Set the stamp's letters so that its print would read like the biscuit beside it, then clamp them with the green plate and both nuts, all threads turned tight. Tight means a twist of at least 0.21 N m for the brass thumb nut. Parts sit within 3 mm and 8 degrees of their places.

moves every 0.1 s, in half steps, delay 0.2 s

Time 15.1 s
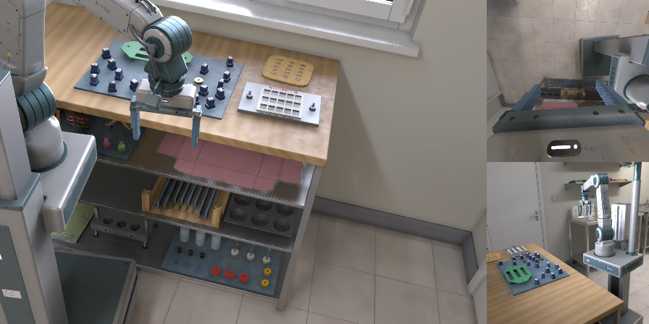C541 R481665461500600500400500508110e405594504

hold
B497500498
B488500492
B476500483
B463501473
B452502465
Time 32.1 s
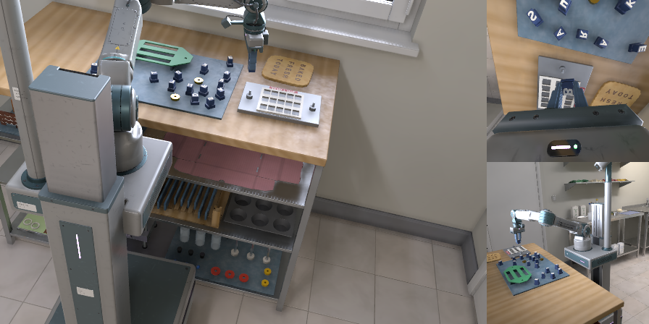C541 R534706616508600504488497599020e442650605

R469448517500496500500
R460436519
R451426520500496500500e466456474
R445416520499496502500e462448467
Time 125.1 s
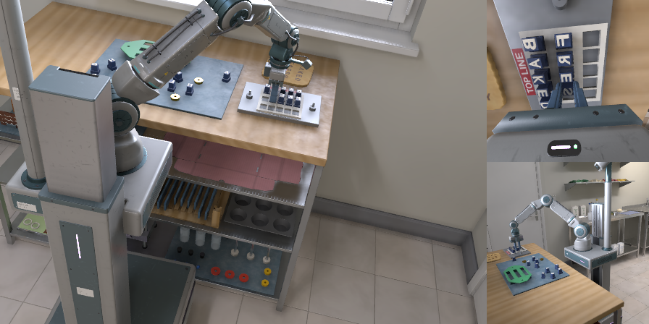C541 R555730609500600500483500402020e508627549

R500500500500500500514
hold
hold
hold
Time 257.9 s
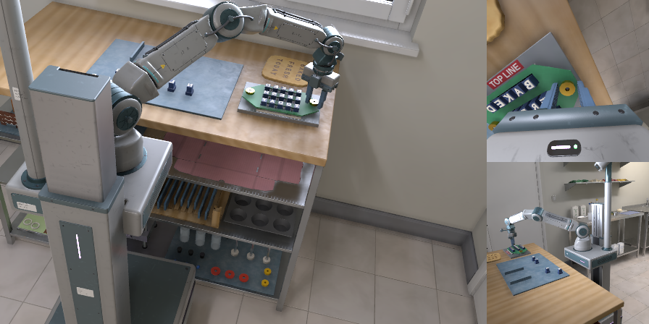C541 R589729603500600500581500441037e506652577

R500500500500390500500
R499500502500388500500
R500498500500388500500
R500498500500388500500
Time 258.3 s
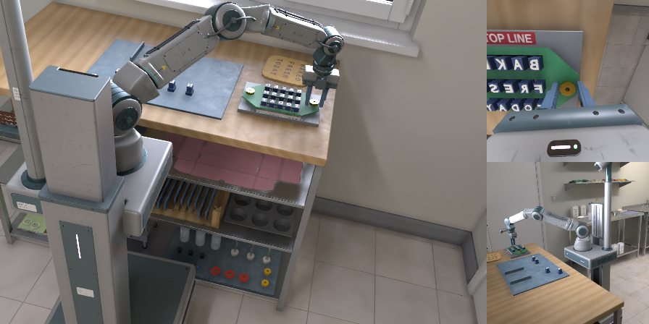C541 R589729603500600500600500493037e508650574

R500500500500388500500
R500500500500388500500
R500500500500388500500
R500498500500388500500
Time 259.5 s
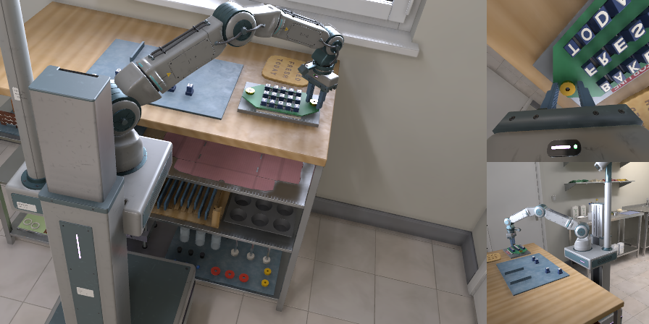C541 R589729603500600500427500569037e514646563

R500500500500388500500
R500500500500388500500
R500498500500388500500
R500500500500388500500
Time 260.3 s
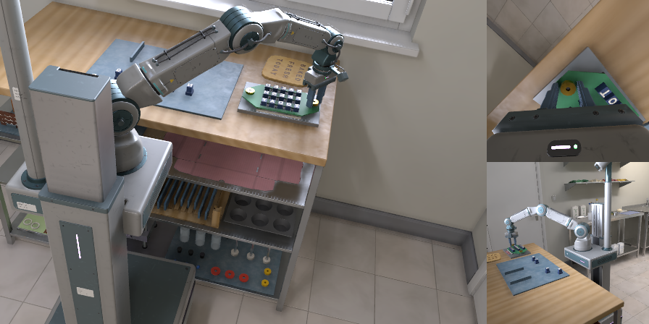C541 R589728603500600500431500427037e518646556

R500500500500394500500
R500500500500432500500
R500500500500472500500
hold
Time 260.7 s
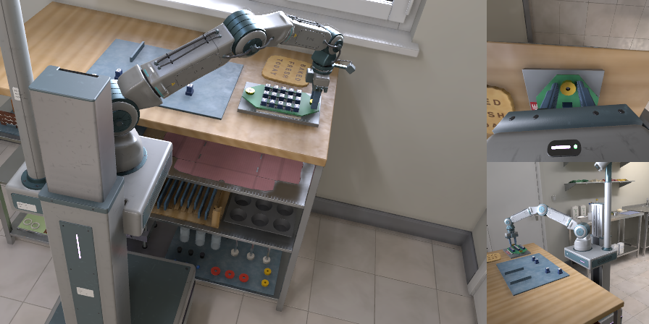C541 R589728603500600500501500400037e520647552

R500498500500500500463
hold
hold
hold
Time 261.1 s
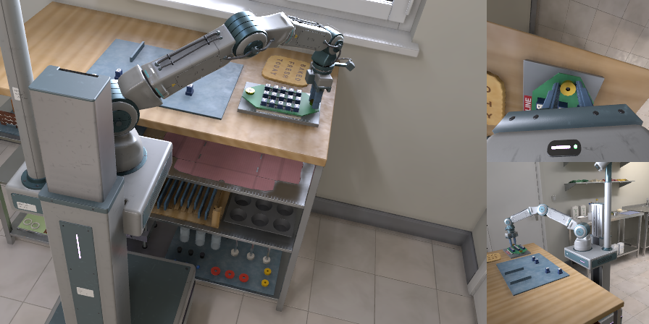C541 R589728603500600500514500401029e520647551

R499498502500508500500
R499500502500544500500
R500500500500584500500
R500500500500606500500
R500500500500612500500
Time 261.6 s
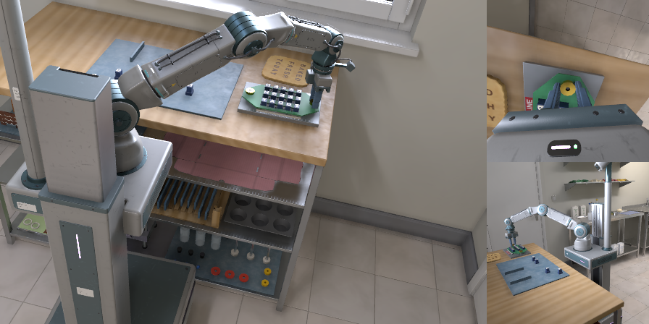C541 R589728603500600500503500400029e520647552

R500500500500612500500
R500500500500612500500
R500500500500612500500
R500500500500612500500
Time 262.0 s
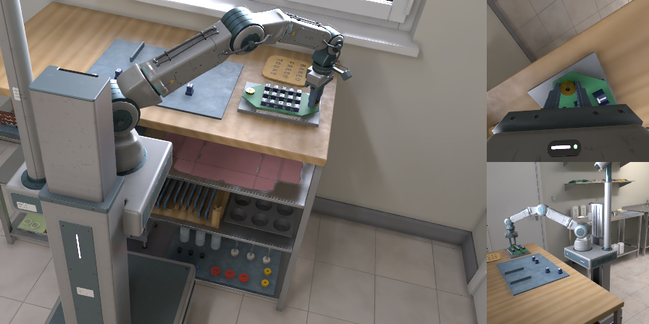C541 R589728603500600500440500420029e518646556

R500500500500612500500
R500500500500612500500
R500500500500612500500
R500500500500612500500
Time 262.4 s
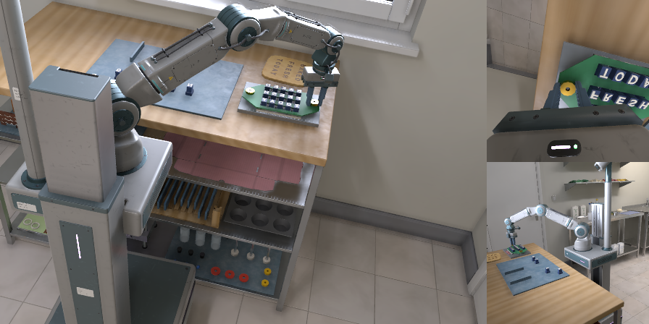C541 R589728603500600501400500495029e516646559

R500500500500612500500
R500500500500612500500
R500500500500612500500
R500500500500612500500
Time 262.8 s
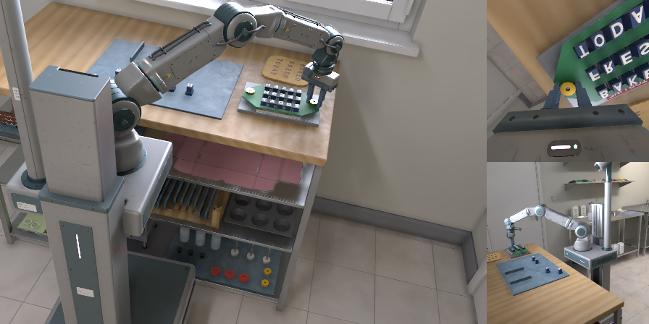C541 R589729603500600501426500567029e514646563

R500500500500612500500
R500500500500612500500
R500500500500612500500
R500500500500612500500
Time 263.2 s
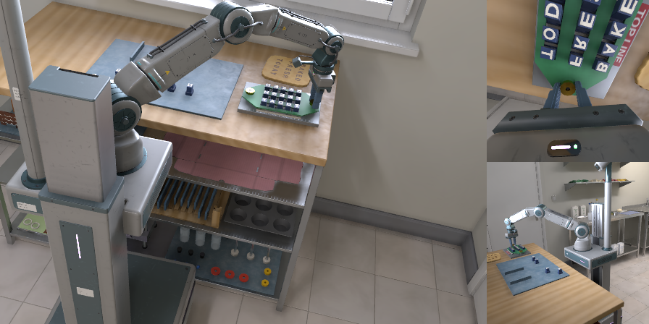C541 R589729603500600501495499600029e512646567

R500500500500612500500
R500500500500612500500
R500498500500612500500
R500498500500612500500
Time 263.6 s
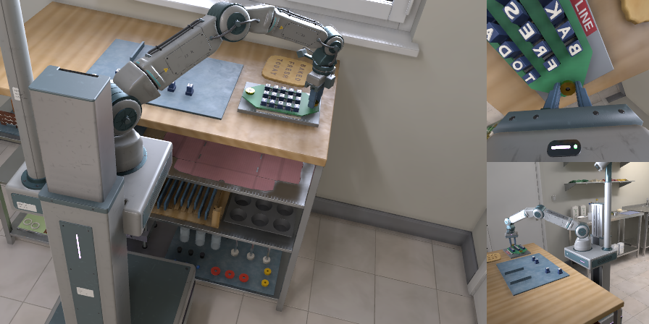C541 R589729603500600500567499574029e510648570

R500498500500612500500
R500498500500612500500
R500498500500612500500e491514520
R500498500500606500500
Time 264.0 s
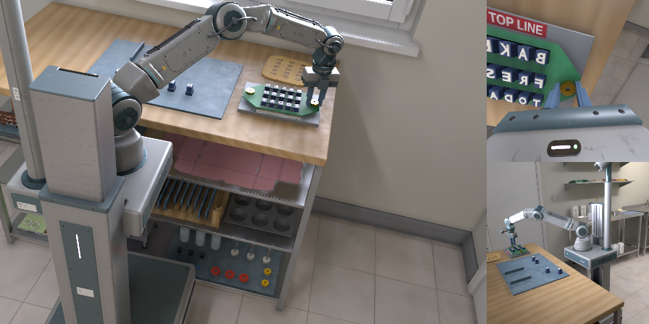C541 R589729603500600500600500505029e508649574

R502498501500568500500
R502498501500528500500
hold
hold
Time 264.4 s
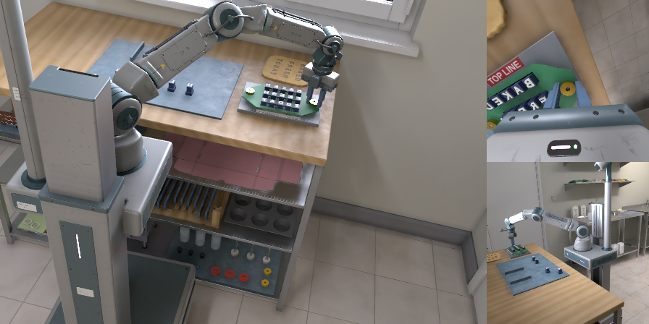C541 R588729603500600500581500441029e506652577

R502498501500500500510
R502498501500500500508
R501500498500492500500
R499502497500454500500
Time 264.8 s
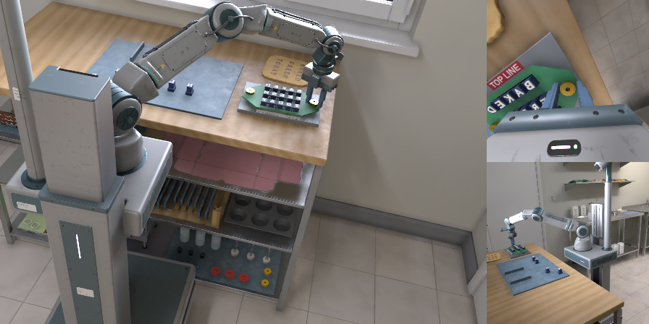C541 R589728603500600500579500439039e506652577

R499500497500414500500
R500500500500394500500
R500500500500390500500
R499500502500388500500
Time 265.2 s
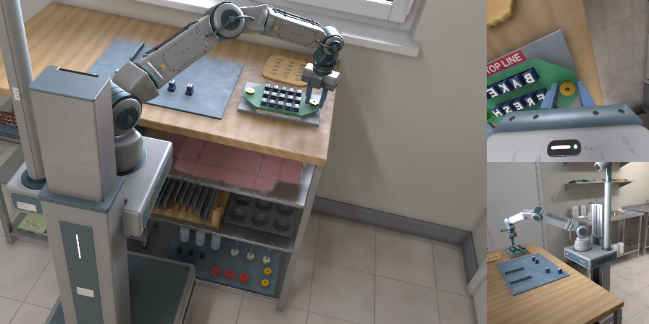C541 R589729603500600500594500465037e507651576

R500500500500388500500
R500498500500388500500
R498500499500388500500
R498500499500388500500
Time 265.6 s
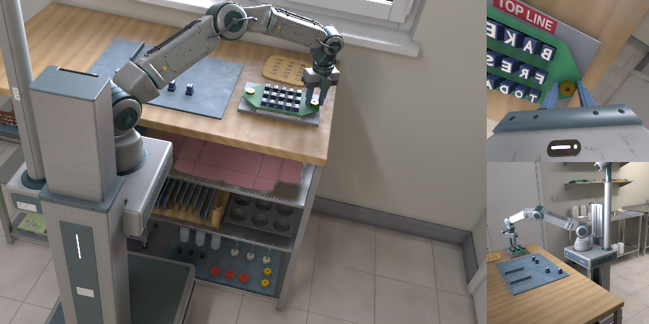C541 R589729603501600500591499541037e508649573

R500500500500388500500
R500498500500388500500
R500498500499388502500
R500500500499388502500
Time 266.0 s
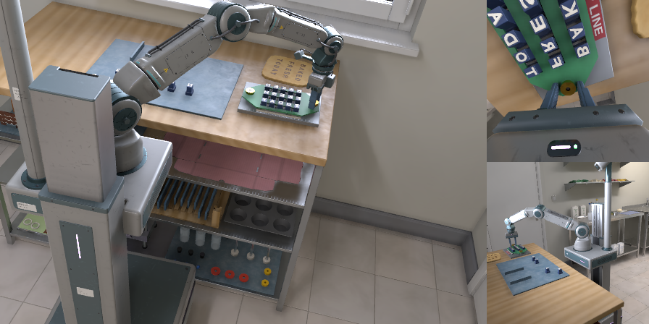C541 R589729603501600500545499589037e510647569

R500500500500388500500
R500500500500388500500
R498498499500388500500
R500500500500388500500
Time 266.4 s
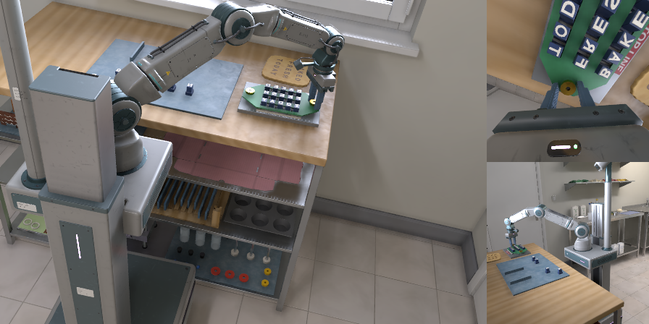C541 R589729603500600500459500591037e513646565

R500500500500388500500
R499500502500388500500
R500500500500388500500
R500500500500388500500
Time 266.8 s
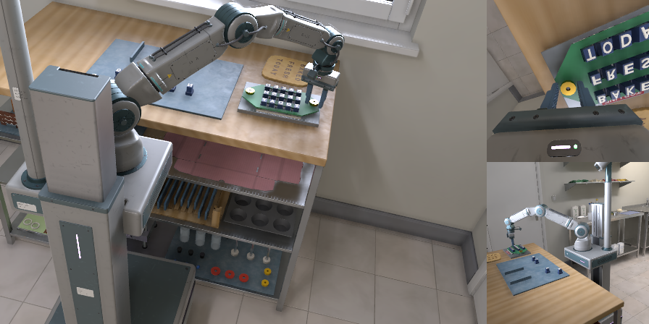C541 R589728603500600500407500536037e515646561

R498498499500388500500
R497500501500388500500
R500500500500388500500
R500500500500390500500
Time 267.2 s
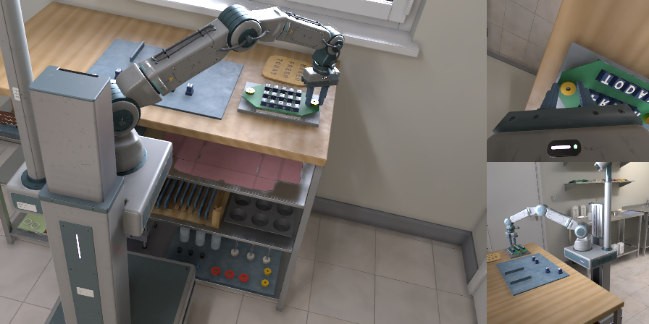C541 R589728603500600500409500459037e517646558

R500500500500390500500
R500500500500388500500
R500500500500394500500
R500500500500432500500
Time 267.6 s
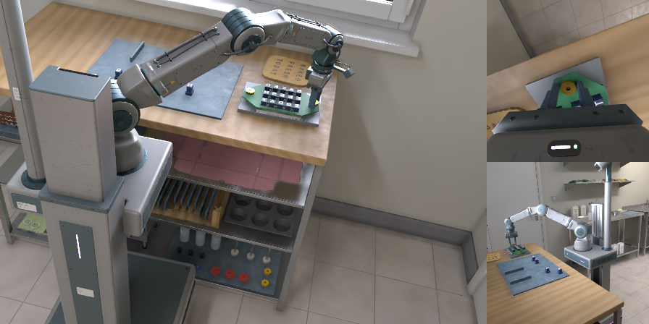C541 R589728603500600500464500407037e519646554

R500500500500472500500
hold
R500498500500500500463
hold
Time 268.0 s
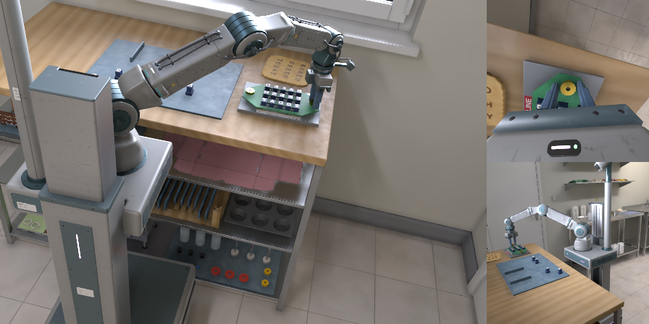C541 R589728603500600500513500401037e520647552

hold
hold
R499498502500508500500
R499498502500544500500
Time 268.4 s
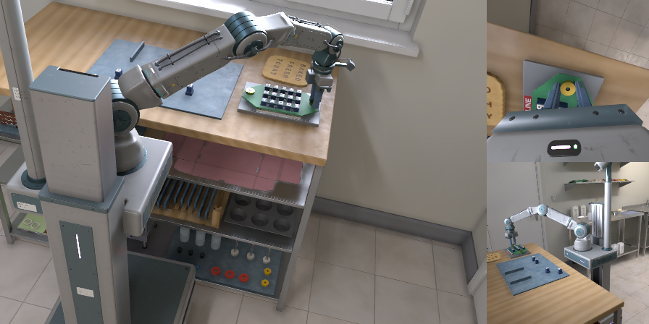C541 R589728603500600500514500401029e520647552

R500500500500584500500
R500500500500606500500
R500500500500612500500
R500500500500612500500
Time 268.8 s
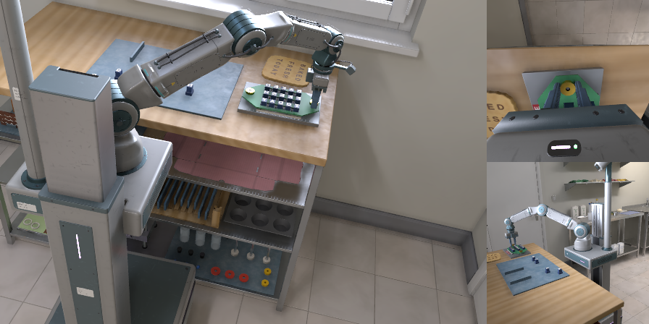C541 R589728603500600500476500403029e520647553

R500500500500612500500
R500500500500612500500
R499500502500612500500
R499500502500612500500
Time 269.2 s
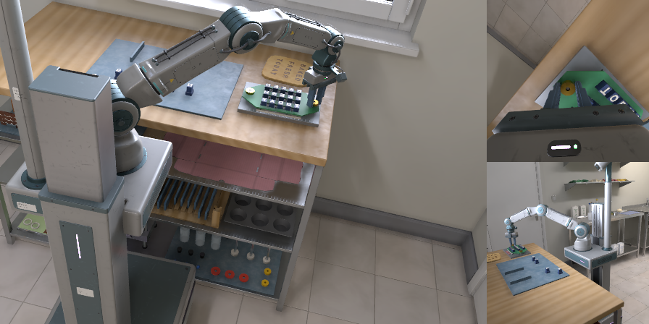C541 R589728603500600500414500449029e518646557

R500500500500612500500
R500500500500612500500
R500500500500612500500
R500500500498612499500
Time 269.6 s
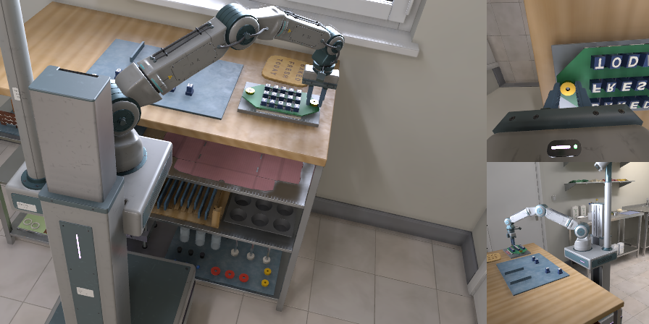C541 R589728603500600501401500515029e515646560

R500500500498612499500
R500500500500612500500
R502500501500612500500
R502500501500612500500
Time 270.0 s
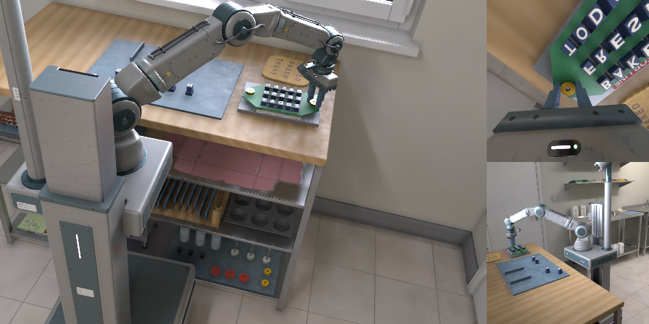C541 R589728603500600500449500586029e513646564

R502500501500612500500
R502500501498612499500
R502500501498612499500
R501500498498612499500
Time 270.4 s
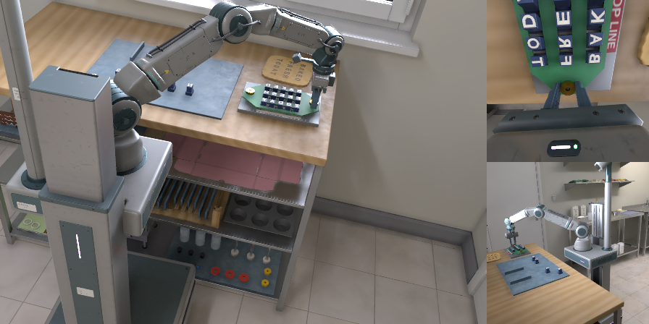C541 R588729603500600501515499599029e511647568

R501500498500612500500
R501498498500612500500
R501498498498612499500
R501498498498612499500
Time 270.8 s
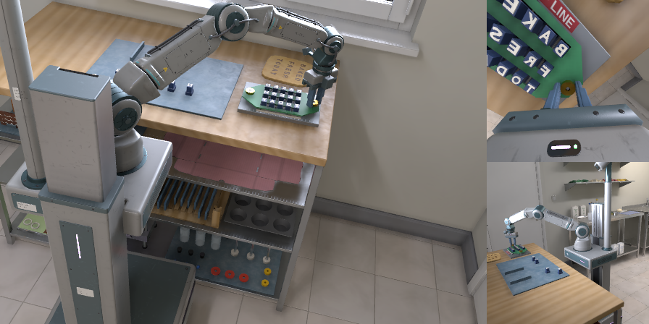C541 R589729603500600501586500552029e509648571

R501498498498612499500e489514522
R501498498500612500500
R501498498500606500500
R501498498500570500500
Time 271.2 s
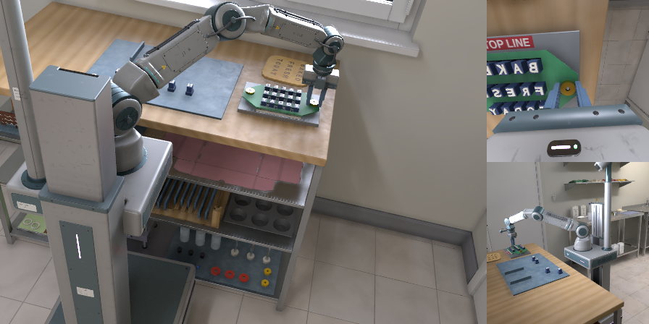C541 R589729603500600500597500476029e507650575

hold
hold
hold
R501498498498500499510
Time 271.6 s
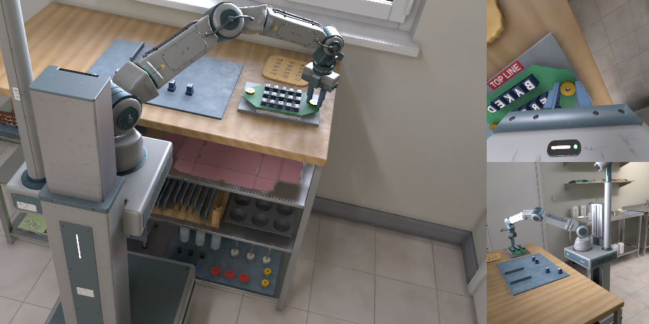C541 R589729603500600501580500440029e506652577

R501498498500500500509
R500500500500500500500
hold
R499500502500476500500
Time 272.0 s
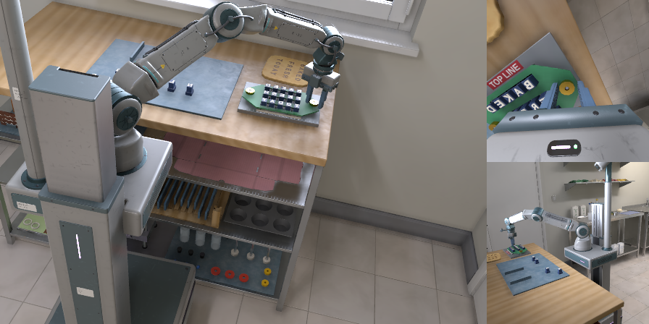C541 R589728603500600500579500439038e506652577

R497500501500434500500
R498500499500402500500
R500500500500390500500
R500500500500388500500
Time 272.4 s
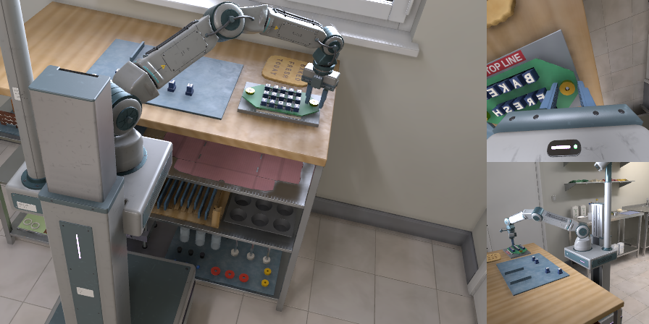C541 R589728603500600500590500456038e507651576

R500500500500388500500
R500498500500388500500
R500498500500388500500
R500500500500388500500
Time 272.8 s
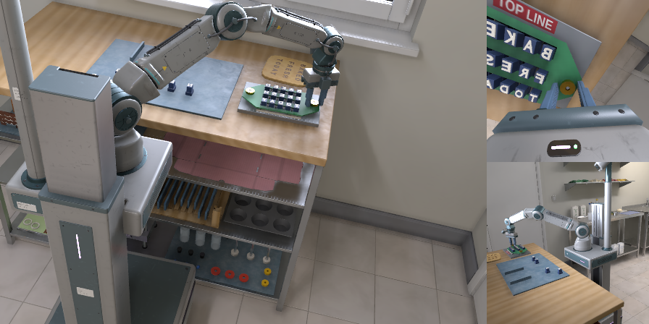C541 R589729603501600500591499541038e508649573

R498500499499388502500
R500500500500388500500
R500498500500388500500
R500500500500388500500
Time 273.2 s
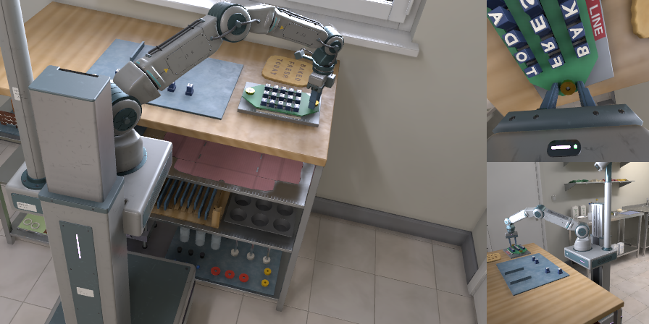C541 R589729603500600500545500589038e510647569

R499500502500388500500
R500500500500388500500
R498498499500388500500
R500500500500388500500
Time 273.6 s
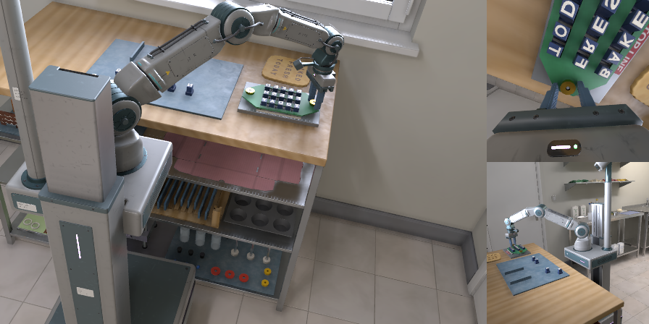C541 R589728603501600501459500591038e512646566

R500500500500388500500
R500500500500388500500
R500498500500388500500
R500500500500388500500
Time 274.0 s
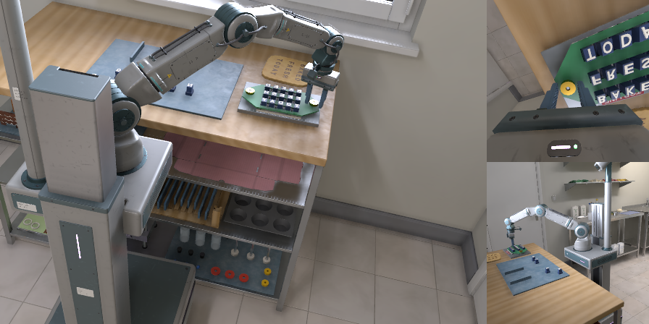C541 R589728603500600501406500535038e514646562

R500500500500388500500
R498500499500388500500
R500498500500390500500
R499500502500390500500
